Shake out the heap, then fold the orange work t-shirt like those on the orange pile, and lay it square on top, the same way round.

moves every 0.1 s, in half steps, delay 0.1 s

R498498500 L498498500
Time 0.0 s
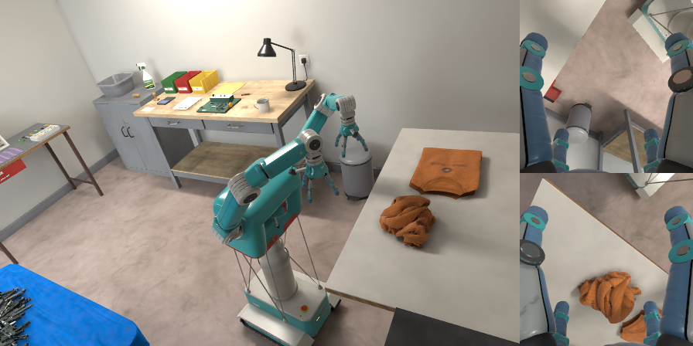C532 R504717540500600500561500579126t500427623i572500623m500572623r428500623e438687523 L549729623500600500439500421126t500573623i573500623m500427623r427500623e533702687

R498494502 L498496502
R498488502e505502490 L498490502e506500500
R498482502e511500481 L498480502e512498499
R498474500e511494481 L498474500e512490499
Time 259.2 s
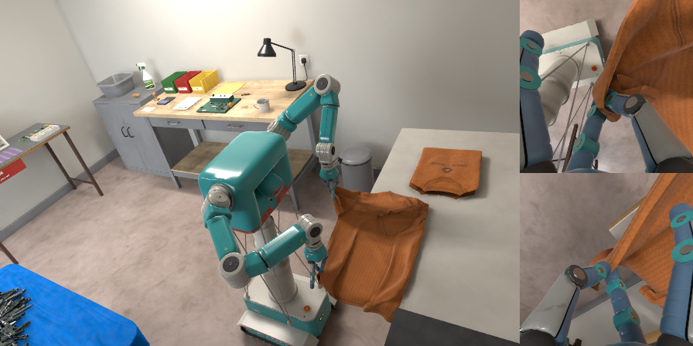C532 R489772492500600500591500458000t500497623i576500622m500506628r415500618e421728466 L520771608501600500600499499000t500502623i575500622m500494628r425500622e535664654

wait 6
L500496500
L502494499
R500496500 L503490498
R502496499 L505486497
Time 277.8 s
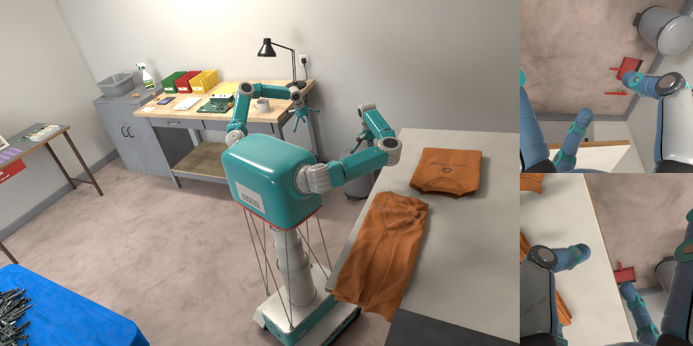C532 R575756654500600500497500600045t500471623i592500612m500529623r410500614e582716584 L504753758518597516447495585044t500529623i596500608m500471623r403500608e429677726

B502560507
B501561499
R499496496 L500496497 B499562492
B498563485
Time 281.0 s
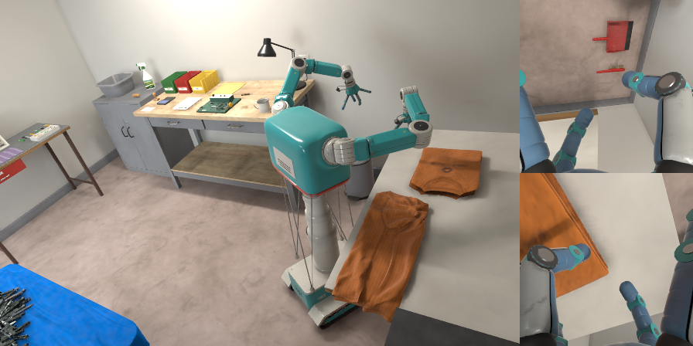C532 R629756665500600500527500596045t500471623i592500612m500529623r410500614e613716592 L594753786522597510475495597044t500529623i596500608m500471623r403500608e519677777

L502496494 B503529418
B504526413
R499496498 B505522416
R498496500 B506519414
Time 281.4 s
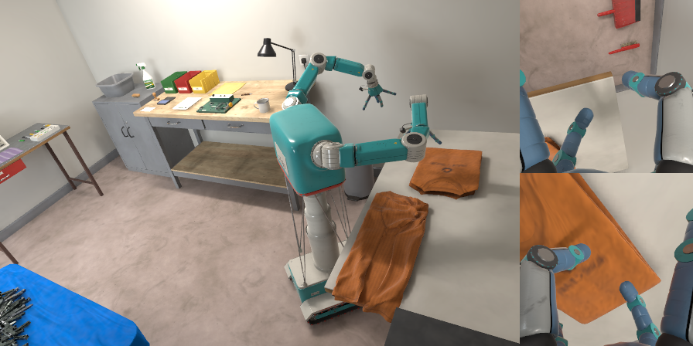C532 R630756637500600500548500587045t500471623i592500612m500529623r410500614e597716570 L623753763524597505498495600044t500529623i596500608m500471623r403500608e548677772

B506517408
L500498496 B507514408
B508510411
B508507412
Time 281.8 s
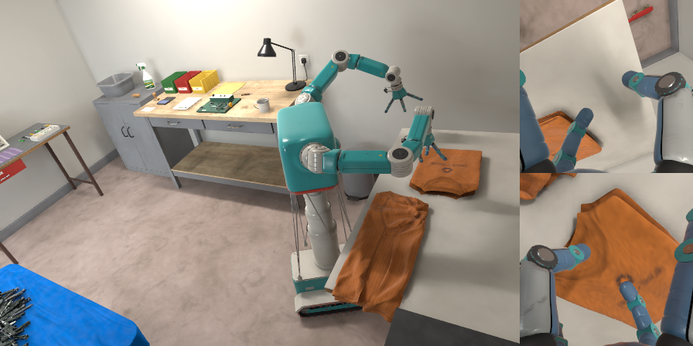C532 R625756611500600500566500575045t500471623i592500612m500529623r410500614e581716555 L646753735524597500520495598044t500529623i596500608m500471623r403500608e571677762

R500498498 B509504412
B510501416
L500498500 B510498420
B509496423
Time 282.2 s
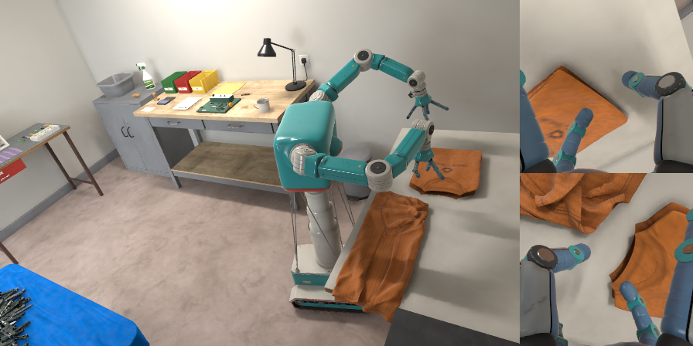C532 R612756580500600500584500553045t500471623i592500612m500529623r410500614e551716537 L666753694523597493546495589044t500529623i596500608m500471623r403500608e605677738

B509493428
B509490435
B508487444
R501498502 L499498503 B507485451
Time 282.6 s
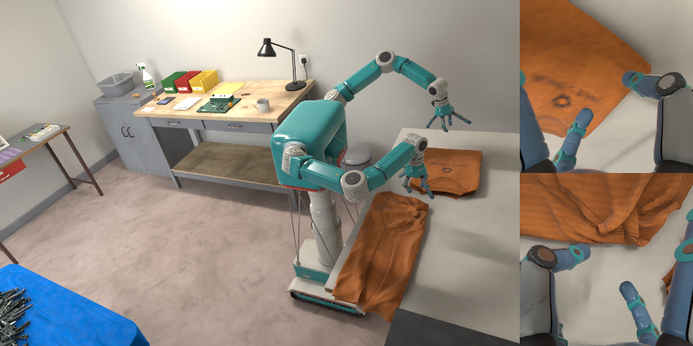C532 R596756558500600500595500532045t500471623i592500612m500529623r410500614e527716530 L675754656521597488565495575044t500529623i596500608m500471623r403500608e626677713

B505482460
B504480463
B504479465
B504477469
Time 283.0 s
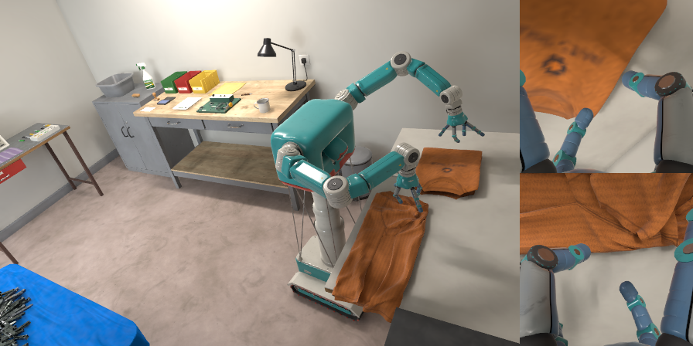C532 R586756548500600500598500520045t500471623i592500612m500529623r410500614e517716529 L677754635519597485574495567044t500529623i596500608m500471623r403500608e633677701

B503475474
L498496504 B503474478
B503473480
B504473485
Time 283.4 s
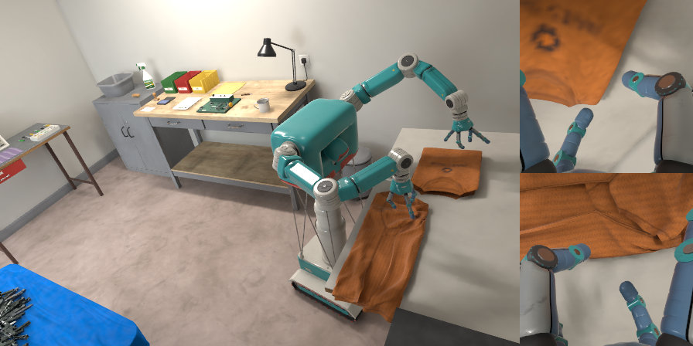C532 R578756542500600500599500512045t500471623i592500612m500529623r410500614e508716529 L676754622518597484580495560044t500529623i596500608m500471623r403500608e638677691

hold
R500498500
hold
R500496503
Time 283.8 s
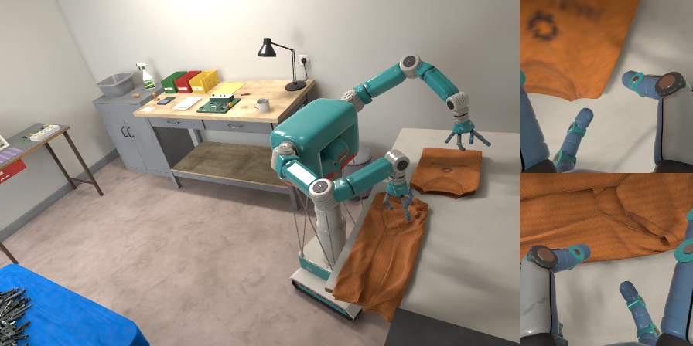C532 R577756541500600500599500510045t500471623i592500612m500529623r410500614e506716529 L676753619518597483581495559044t500529623i596500608m500471623r403500608e639677689

L499498501
hold
hold
R496498504500498500500 Lt500499500m500501500 B500500500
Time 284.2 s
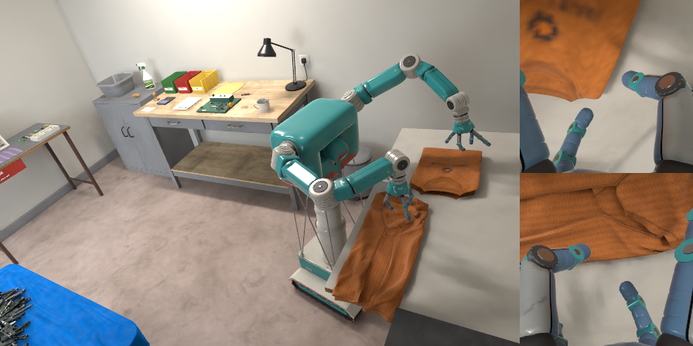C532 R577756541500600500599500510045t500471623i592500612m500529623r410500614e506716529 L676754619518597483581495559044t500529623i596500608m500471623r403500608e639677689

R489498514500490500500 L496498499t500497499m500505499
R476498527500480500500 L484498496t500490496i497500503m500516494r502500502
R483502537500472500500e493494496 L487504499501498501500t500496499i500500501m500506498r501500500
R487504538500472500500e489482494 L482508499503498503500t500491497i496500503m500513495r502500502
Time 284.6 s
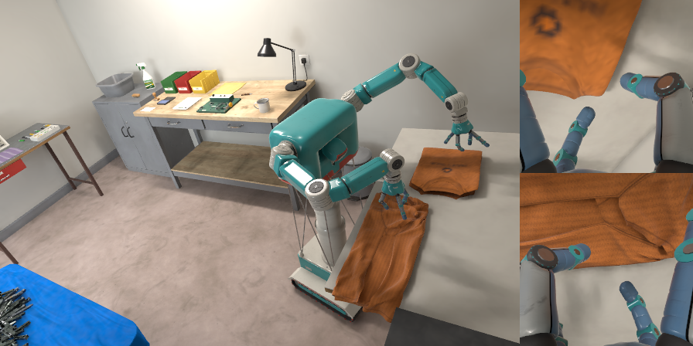C532 R573756545500600500598500520045t500471623i592500612m500529623r410500614e503716529 L674754617517597483581495558029t500523621i596500609m500480620r404500609e639677688

R478500538500474500500 L469504491t500504502i501500499m500492503r499500499
R471500534500474500500 L461506480503500503500i503500497
R476506532500474500500 L455514471504500504500t500506503i502500498
R480506531500474500500 L452518468504500504500i503500497
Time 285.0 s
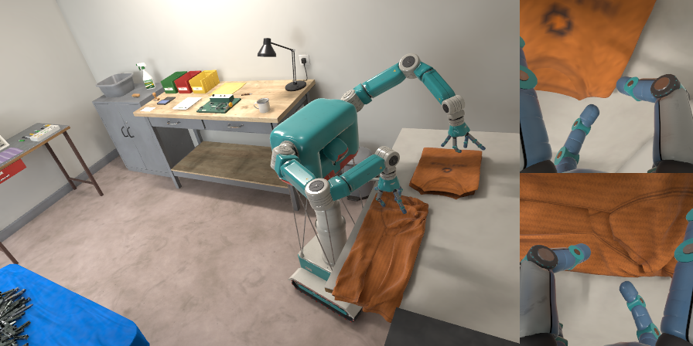C532 R569757552500600500592500540045t500471623i592500612m500529623r410500614e502715527 L668756615516598486580496559035t500525622i594500611m500476622r405500610e638676684

R480504534500474500500 L445518470503500506500i502500498
R481502535500474500500 L440516470503500506500i502500498
R484504535500474500500 L438518468506500506500
R485506534500474500500 L437520467506500506500i502500498
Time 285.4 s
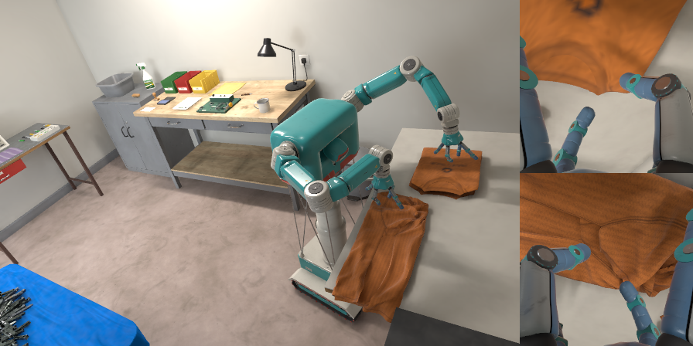C532 R566759559500600499582500557045t500471623i592500612m500529623r410500614e501716527 L656761608512599489580497559039t500526623i592500612m500474623r405500610e636677676

R485508534500476500500 L435522465506498506500i505500496
R484506535501476501500 L433522465506498506500
R487506535501474501500 L434522467504500507500
R488506534500474500500 L435520468503500506500
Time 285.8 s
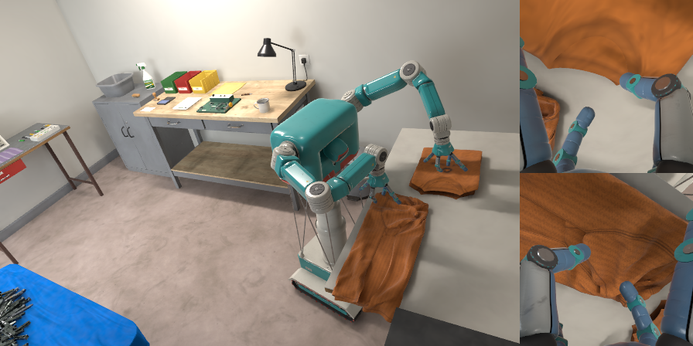C532 R563761566500600500570500572045t500471623i592500612m500529623r410500614e502718528 L642766600508599493580498560039t500526623i594500610m500474623r405500610e633679665

R490508535500476500500 L440520469504498504500
R490508535500476500500 L441518471506498506500
R490510535500476500500 L444518471506500506500
R491510537500476500500 L449516474503500506500
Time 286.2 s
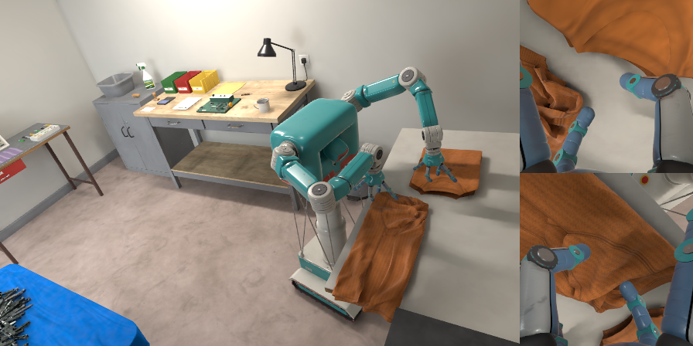C532 R561763574500600500555500584045t500471623i592500612m500529623r410500614e505719529 L629771593504600497579499561039t500526623i596500609m500474623r405500610e628682656

R492510538500476500500 L454514478501500504500
R494512537500476500500 L459510481503500503500
R495512535500476500500 L468508484503500503500
R495512535500476500500 L475506488
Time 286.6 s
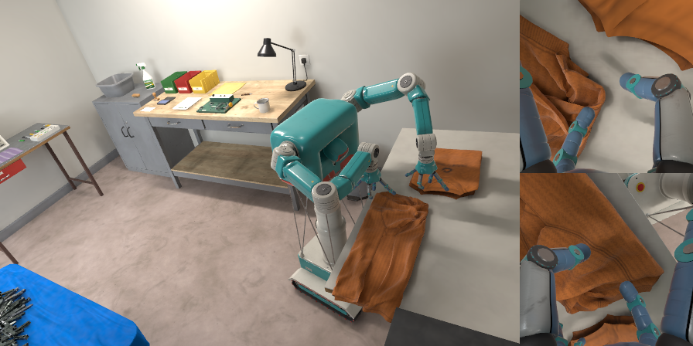C532 R559766581500600500539500592045t500471623i592500612m500529623r410500614e509721531 L620774588501600499579499561039t500526623i596500609m500474623r405500610e625685650

R495512538500474500500 L483504491
R495512535500476500500 L489500494
R498508521500486500500 L494498500501498501500
hold
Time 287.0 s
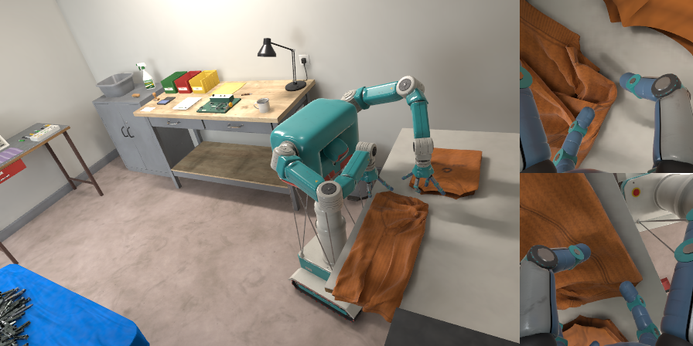C532 R559769588500600500523500597045t500471623i592500612m500529623r410500614e512723533 L617776587501600500579500561039t500526623i596500609m500474623r405500610e624686648

L499498501500500500500
hold
R500498503
R510506519499498499500 L501502499
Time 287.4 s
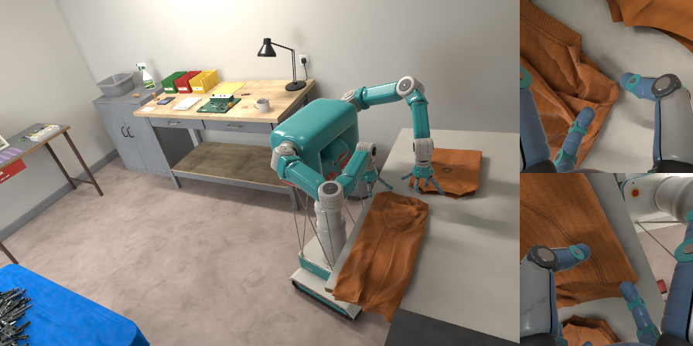C532 R559770589500600500521500598045t500471623i592500612m500529623r410500614e512723534 L617776587500600500579500561039t500526623i596500609m500474623r405500610e624686648

R519514534499494499500 L503508497
R523518541497494500500 L506510497500498500500
R522520540497494500500 L504510496
R521520538497492500500 L501512496
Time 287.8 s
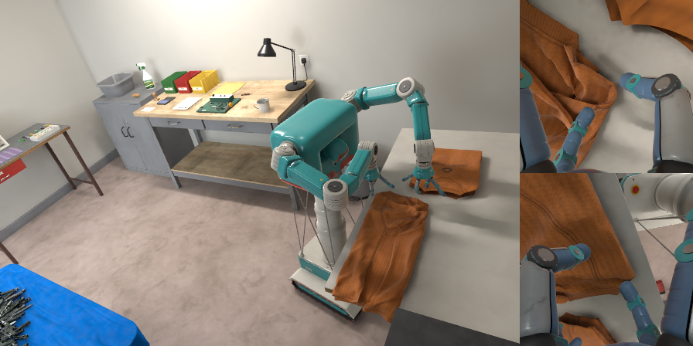C532 R563773596500600498518502598045t500471623i592500612m500529623r410500614e520726539 L618778586500600500579500562039t500526623i596500609m500474623r405500610e624688647

R519520537497492500500 L500512497500498500500
R519520534497494500500 L501510496
R517518531497494500500 L501512496
R514518528497494500500 L499512496
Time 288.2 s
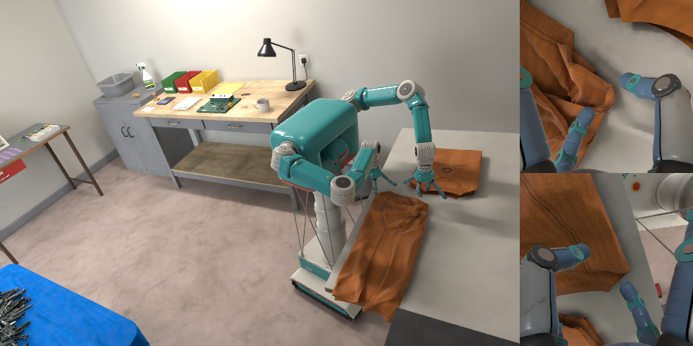C532 R568778603500600496513504599045t500471623i592500612m500529623r410500614e527728546 L618781584500600500578500562039t500526623i596500609m500474623r405500610e623691645

R514520526497494500500 L499512496500498500500
R512518524499494499500 L497512497
R511518520497492500500 L497514497
R510520519497492500500 L497512497499498499500
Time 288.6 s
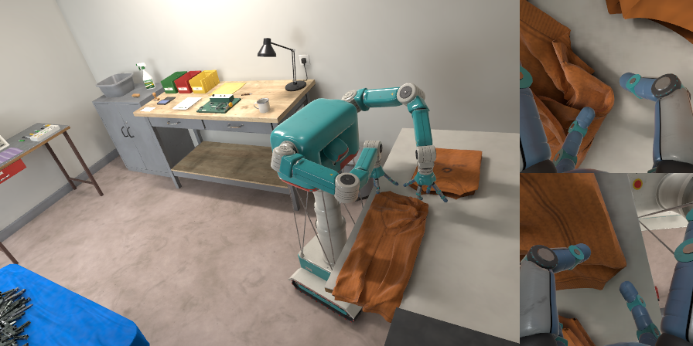C532 R571783608500600494508506600045t500471623i592500612m500529623r410500614e531730551 L618784583500600500578500563039t500526623i596500609m500474623r405500610e623694644

R508520517497494500500 L497514497
R505520514 L494514497
R504520513 L493516496
R504520510 L493516496
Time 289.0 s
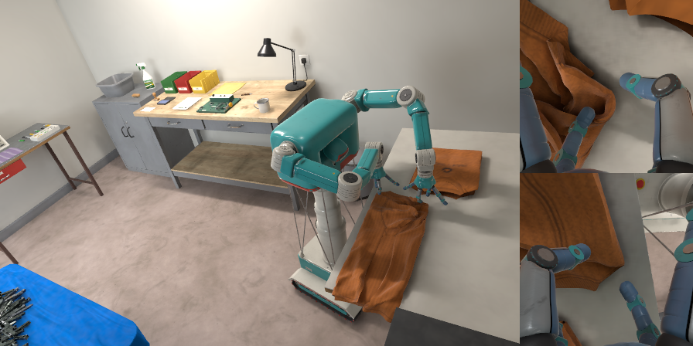C532 R573788611500600493504507600045t500471623i592500612m500529623r410500614e533732555 L618788582501600500577500564039t500526623i596500609m500474623r405500610e622696642

R504520510 L493516496
R503518509 L494516497
R501516507 L494514500
R500512503 L497510500
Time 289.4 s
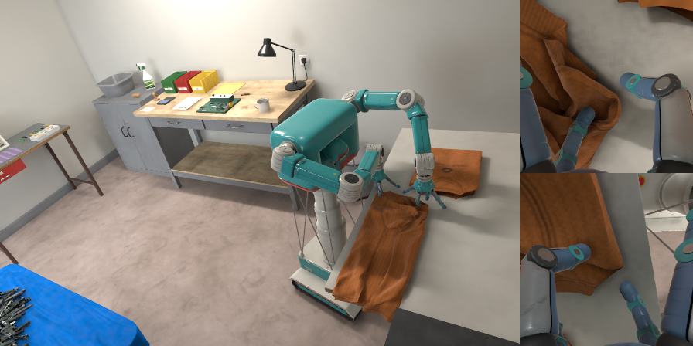C532 R574792613500600493504507600045t500471623i592500612m500529623r410500614e533734557 L617792581501600500577500564039t500526623i596500609m500474623r405500610e621699641

R499510501 L499508501
R499508501 L499508501
R499504501 L499506501
hold
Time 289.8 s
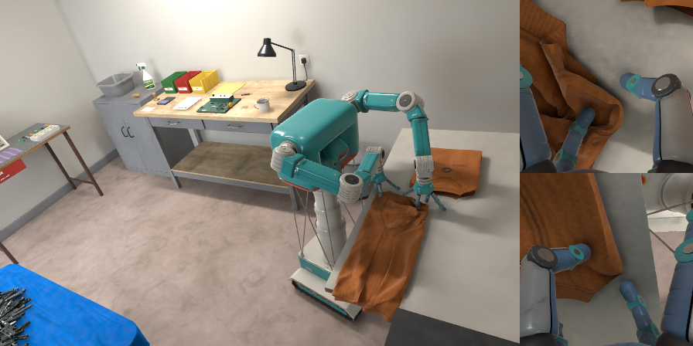C532 R574795613500600493504507600045t500471623i592500612m500529623r410500614e533736557 L617794581501600500577500564039t500526623i596500609m500474623r405500610e621701640

hold
R500498500 Lm500499501
Rt500505500m500496500r494500495 L500500503500500503500t500494500m500503501
L500500503496500507500
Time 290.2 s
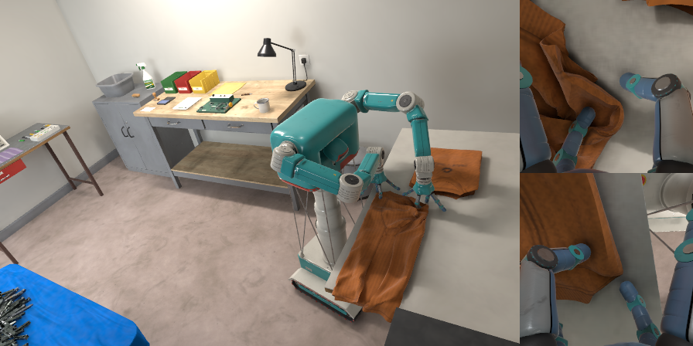C532 R574795613500600493504507600045t500471623i592500612m500529623r410500614e533736557 L616795581500600500577500564038t500526623i596500609m500474623r405500610e621701641

R499500501t500505500m500496500 L500502503493500507500t500494500m500504501
Rt500505500m500495500 L501502501493498507500t500494500m500505500
Rt500505500 L501502501496498507500t500494500m500505500
Rt500505500m500495500 Lt500494500m500505500
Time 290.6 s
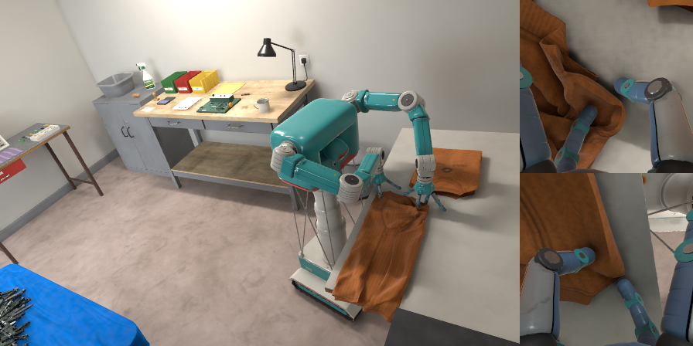C532 R574795613500600493504507600033t500478623i592500612m500524623r404500609e533736557 L617795581495600495577507564026t500517623i596500609m500478623r405500610e624702643

Rt500505500m500495500 Lt500495500m500505500
Rt500505500m500495500 Lt500495500m500505500
Rt500505500m500495500 Lt500495500m500506500
Rt500506500m500495500 Lt500495500m500506500
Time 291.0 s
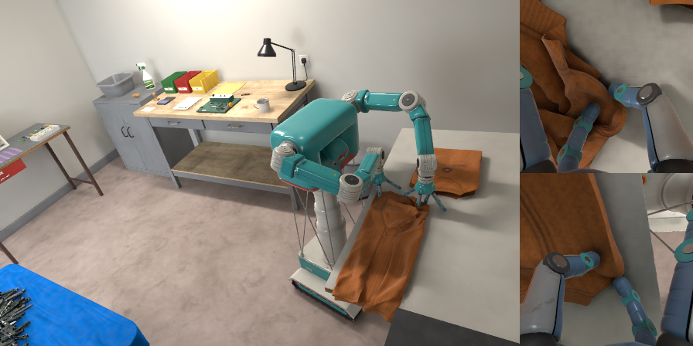C532 R574796613500600493504507600023t500483623i592500612m500519623r404500609e533736557 L616795581494600494576509564016t500512623i596500609m500482623r405500610e624702644

Rt500506500m500495500 L499500504500500500500t500495500m500506500
Rt500506500m500495500 Lt500495500m500501500
Rt500506500m500495500 L501502504t500494500
Rt500507499m500494499 Lt500494499
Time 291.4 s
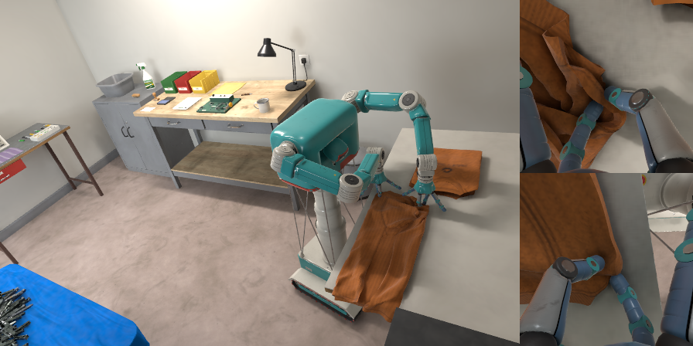C532 R574795613500600493504507600011t500490624i592500612m500514624r404500609e533736557 L616795581493600494576509564006t500505624i596500609m500486624r405500610e625702644

Rt500507499m500494499 Lt500497499m500503499
Rt500507499m500494500 Lt500488492i499500501m500520490r501500500
Rt500507499m500494500 Lt500479482i497500503m500534476r503500502
Rt500506499m500493499 Lt500473475i494500505m500540465r505500504
